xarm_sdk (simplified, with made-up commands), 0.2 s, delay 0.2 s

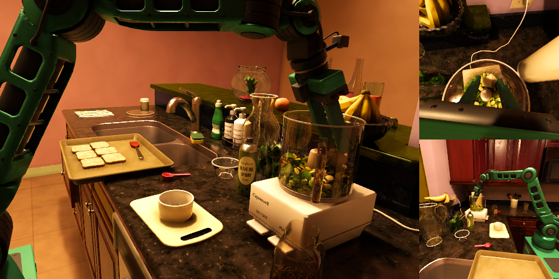R 926 -320 220, 42 -17 -89, -37 -93 0, 48. Camera 348 -684 394, 54 79 -27, 83 -56 4
arm.set_servo_cartesian([926.5, -320.5, 220.2, 179.8, -26.9, -21.4])
arm.set_gripper_position(321)

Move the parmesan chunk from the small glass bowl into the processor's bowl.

arm.set_servo_cartesian([888.3, -305.4, 303.9, 179.9, -27.0, -21.3])
arm.set_gripper_position(586)
